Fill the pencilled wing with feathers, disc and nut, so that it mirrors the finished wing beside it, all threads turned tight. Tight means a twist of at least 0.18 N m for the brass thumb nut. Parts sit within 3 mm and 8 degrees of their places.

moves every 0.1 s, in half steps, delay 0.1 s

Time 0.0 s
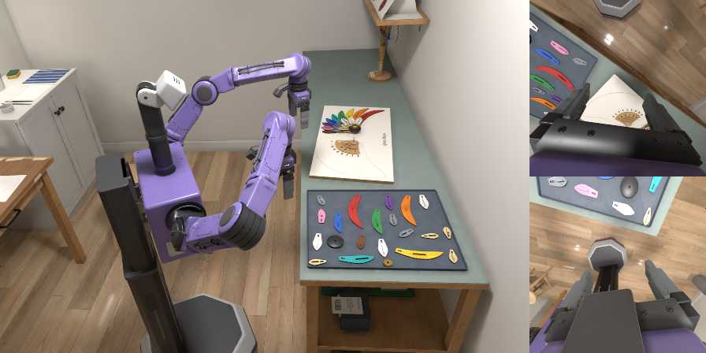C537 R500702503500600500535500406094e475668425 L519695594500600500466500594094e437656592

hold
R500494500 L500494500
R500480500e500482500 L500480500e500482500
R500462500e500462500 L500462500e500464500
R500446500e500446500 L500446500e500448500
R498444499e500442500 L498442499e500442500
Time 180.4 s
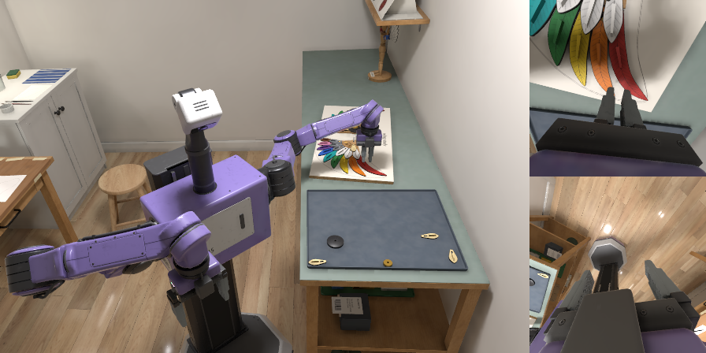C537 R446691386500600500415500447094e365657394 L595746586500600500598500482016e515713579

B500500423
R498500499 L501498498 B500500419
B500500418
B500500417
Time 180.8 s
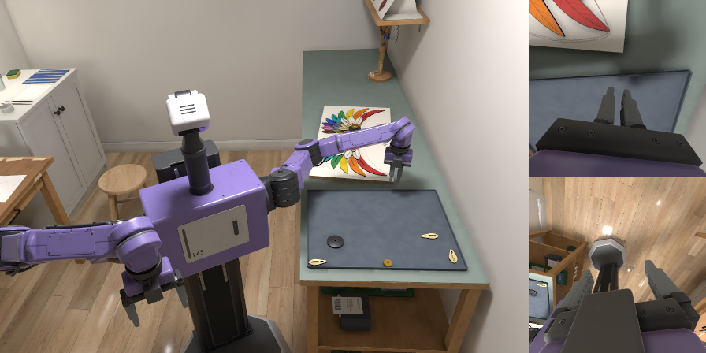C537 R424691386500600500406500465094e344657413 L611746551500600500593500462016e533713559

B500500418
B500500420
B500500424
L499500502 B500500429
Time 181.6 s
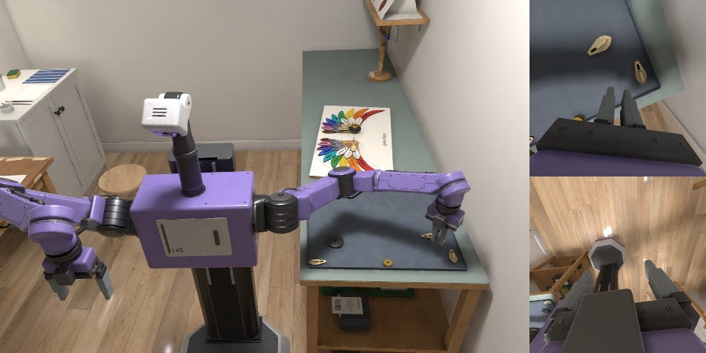C537 R382691401500600500400500507094e320657457 L621746474500600500569500427016e552713515

L501500503 B500500469
R502500501 L501500503 B500500479
R503500499 B500500489
L500500504 B495500497
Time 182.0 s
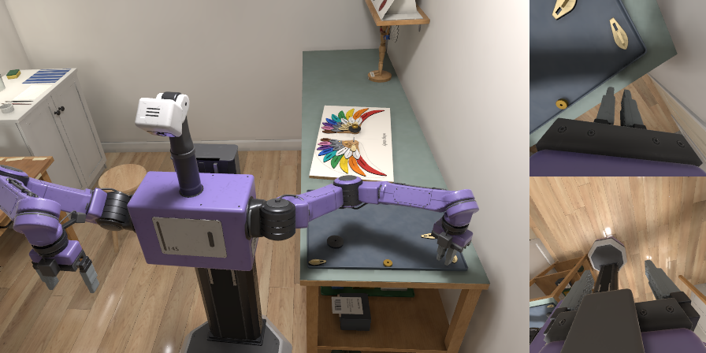C537 R374691406500600500401500515094e318657466 L618746459500600500562500422016e553713507

L501500503 B482500501
B466500501
B457500501
R502494514 B458500500
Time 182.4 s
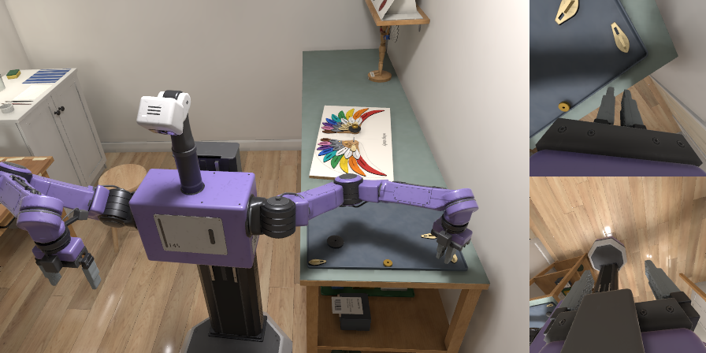C537 R376692414500600500401500515094e320657477 L620746468500600501562500422016e555713519

B469500500
B486500500
hold
hold
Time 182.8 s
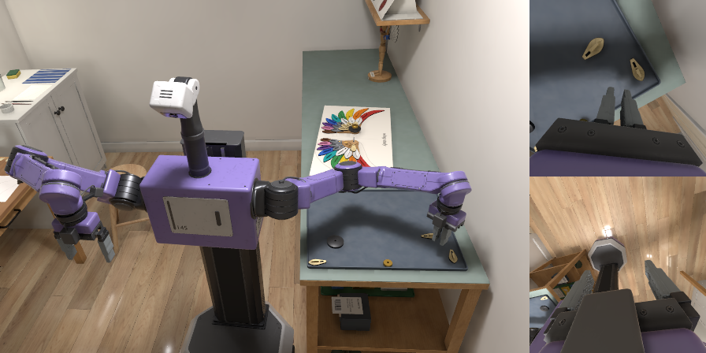C537 R378691426500600499401500515094e322657485 L622746480500600500562500422016e556713527

hold
hold
hold
hold
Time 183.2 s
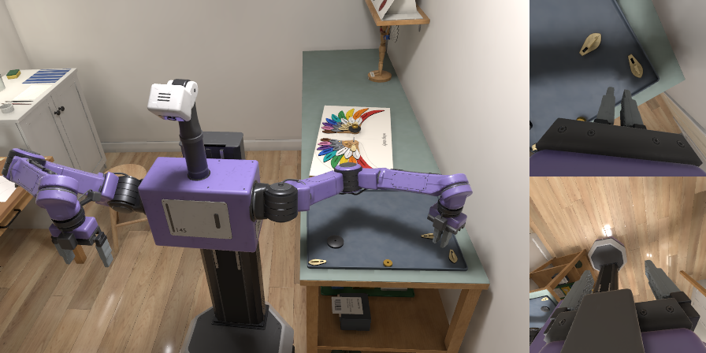C537 R378691426500600500401500515094e322657485 L622746479500600500562500422016e556713527

hold
hold
hold
hold
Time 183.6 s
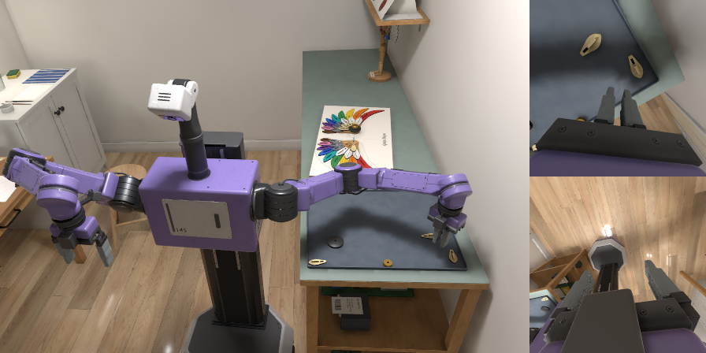C537 R377691425500600500401500515094e322657485 L622746479500600500562500422016e556713527

L507500499500488500500
L515500496500476500500
L528500493500456500500
L537504493500440500500
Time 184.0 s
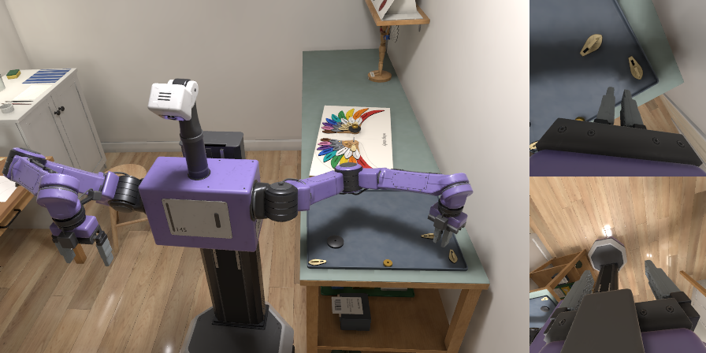C537 R377691425500600500401500515094e322657485 L623746479500600500568500426016e557713525

L544510492500432500500
L544516492500428500500
L540524491500434500500
L537530493500440500500
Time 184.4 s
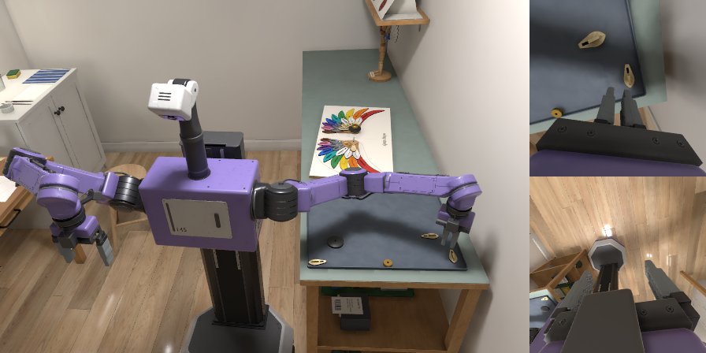C537 R378691425500600500401500515094e322657485 L629747478500600500589500455016e561715519

L529538496501454498500
L521542497501466498500
L512538497501480498500
L505530498
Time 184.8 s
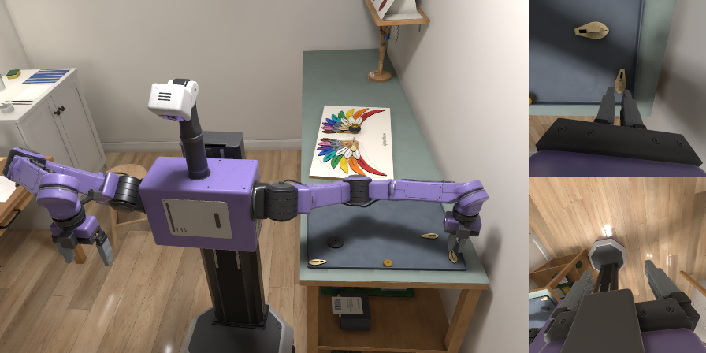C537 R378691425500600500401500515094e322657485 L634753477500600500598500478016e562719515

L501518498500496500500
L500510500
hold
hold
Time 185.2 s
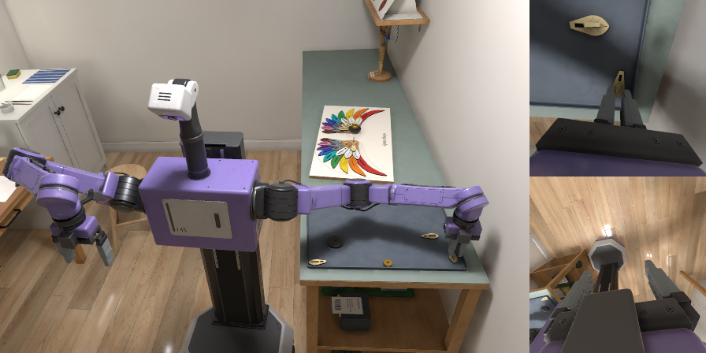C537 R378691425500600500401500515094e322657485 L634756476500600500598500481016e562720514

hold
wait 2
L500510500
L500518500
L500524500
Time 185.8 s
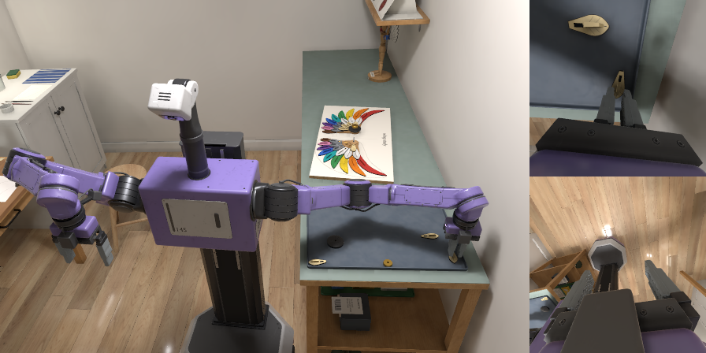C537 R378691425500600500401500515094e322657485 L634757477500600500598500481016e562721514

L500524500
L500522500
L500518500
L500514500
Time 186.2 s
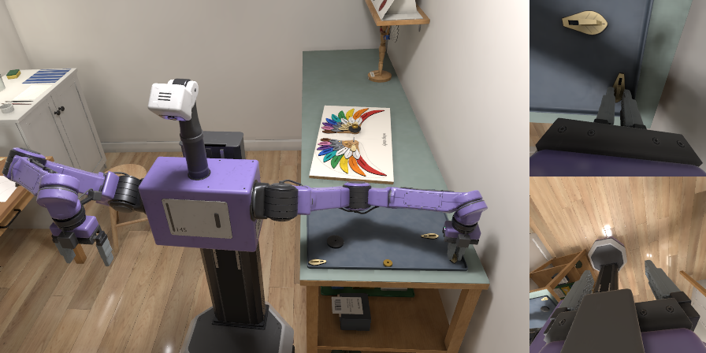C537 R378691425500600500401500515094e322657485 L634761476500600500598500481016e561723514

hold
hold
hold
hold
L499502502500500500485
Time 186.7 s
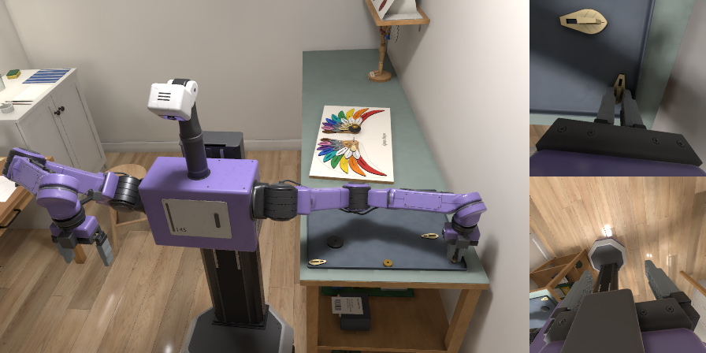C537 R377691425500600500401500515094e322657485 L634762476500600500598500481016e561723513

hold
hold
hold
L500492500
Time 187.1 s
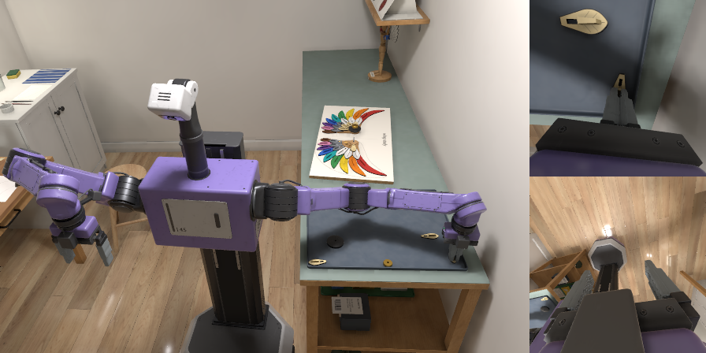C537 R377691425500600500401500515094e322657485 L634762476500600500598500481005e561723514

L500476500
L496450500
L487428500500502500500
L472420502500506500500
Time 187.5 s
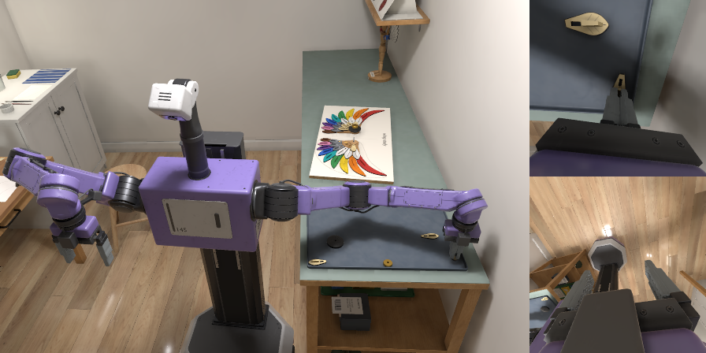C537 R378691425500600500401500515094e322657485 L634756477500600500598500481005e561720515

L454428502500508500500
L445444502499510502500
L443462503499510502500
L450478502499508502500
